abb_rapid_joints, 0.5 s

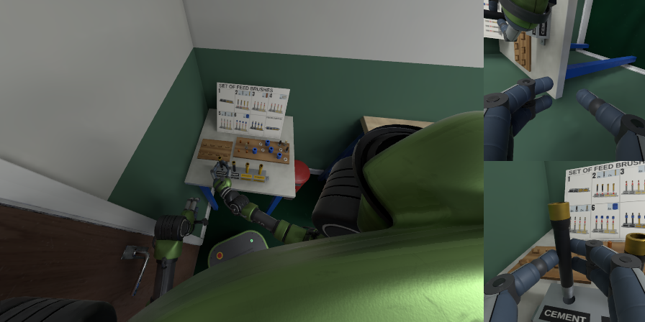R joints -34 -19 94 -148 -17 -120, 512 -81 107, 96 -26 0, -26 -96 0, 9, tips 0 -14 144, 12 13 146, -12 13 146. L joints -25 -31 137 0 -98 -1, 350 93 113, 67 -33 -66, -60 29 -75, 26, tips 0 22 145, 12 -21 147, -12 -21 147. Torso joints 705. Base. Head -22 60. Camera 93 -25 845, 46 -19 -86, -38 -92 0
T_ROB_R: MoveAbsJ [-33.5,-18.8,94.3,-148.5,-17.0,-120.3], vmax, fine, tool0;
T_ROB_R: g_MoveTo 9.0;
T_ROB_R: Set_thumb [0.0,-13.5,144.3];
T_ROB_R: Set_index [11.5,12.5,146.4];
T_ROB_R: Set_middle [-11.5,12.6,146.4];
T_ROB_L: MoveAbsJ [-25.1,-31.1,137.1,0.2,-97.6,-0.8], vmax, fine, tool0;
T_ROB_L: g_MoveTo 25.7;
T_ROB_L: Set_thumb [0.0,22.0,145.2];
T_ROB_L: Set_index [11.5,-20.8,146.6];
T_ROB_L: Set_middle [-11.5,-20.8,146.6];
Set_torso [705.4];
Set_base [0.0,0.0,0.0];
Set_head [-22.5,59.8];

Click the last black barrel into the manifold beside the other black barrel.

T_ROB_R: MoveAbsJ [-33.5,-17.8,90.1,-153.6,-19.9,-115.0], vmax, fine, tool0;
T_ROB_R: g_MoveTo 0.0;
T_ROB_R: Set_thumb [0.0,15.7,128.2];
T_ROB_R: Set_index [11.5,-14.3,131.6];
T_ROB_R: Set_middle [-11.5,-16.3,130.5];
T_ROB_L: g_MoveTo 26.0;
T_ROB_L: Set_thumb [0.0,22.3,145.3];
T_ROB_L: Set_index [11.5,-20.8,147.0];
T_ROB_L: Set_middle [-11.5,-20.8,147.0];
Set_base [0.1,0.0,0.0];
Set_head [-22.3,59.7];
